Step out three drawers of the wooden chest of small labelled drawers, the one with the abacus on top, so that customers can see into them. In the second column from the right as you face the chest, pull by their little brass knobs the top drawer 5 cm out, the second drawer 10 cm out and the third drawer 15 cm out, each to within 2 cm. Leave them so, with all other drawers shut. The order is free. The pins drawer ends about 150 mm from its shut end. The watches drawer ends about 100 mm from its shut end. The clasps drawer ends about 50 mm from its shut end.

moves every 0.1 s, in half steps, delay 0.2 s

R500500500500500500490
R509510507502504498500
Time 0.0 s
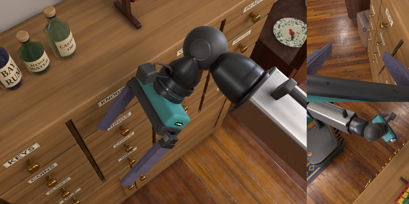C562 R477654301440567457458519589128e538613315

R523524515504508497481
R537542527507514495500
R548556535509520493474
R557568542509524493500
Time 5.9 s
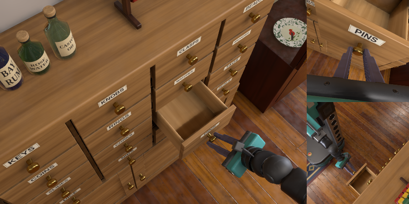C562 R547750345457570556563479575027e592691287

hold
hold
hold
hold
hold
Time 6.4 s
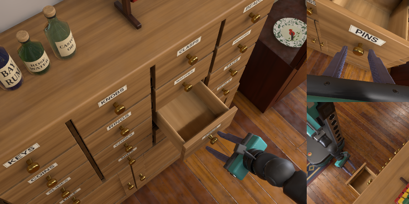C562 R547750344457570556563479575052e592691286

R507482493491500493500
R512460486484500486500
R512432484481498485500
R508414489482498487500
R499408504484500490500
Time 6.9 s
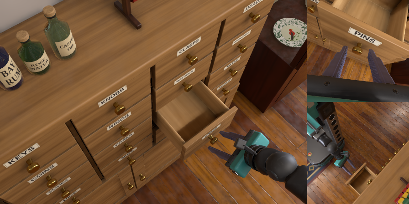C562 R549742341462578549561481577052e591680288

R487410520489500492500
R471420537491500493500
R461430551495500495500
R451446562500500498500
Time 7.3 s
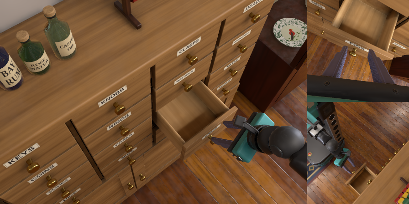C562 R546723345467585541560485579052e585661296

R444460571503500504500
R439476578507500507500
R439488578511500508500
R446496569514500510500
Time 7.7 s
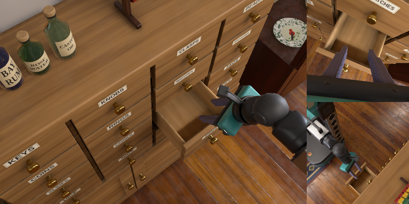C562 R535714359466584542560485579052e574654310

R458500555516500514500
R470502539519500515500
R480500525519500515460
R490500514514500510460
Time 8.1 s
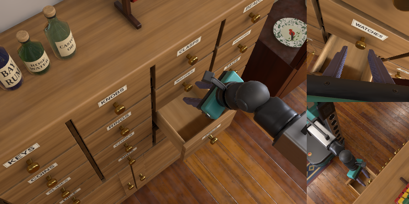C562 R525714372460576551561481577052e569659317

R497500505507500505460
R500500502502500502460
R498500498500500500473
hold
